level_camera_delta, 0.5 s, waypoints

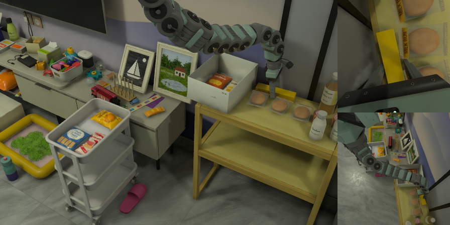R 497 1090 1464, 17 98 -5, -48 4 -88, 60. Base. Camera 1843, -2 64 77, 100 2 0

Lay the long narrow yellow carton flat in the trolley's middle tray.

R500500500500500500485 B500500500
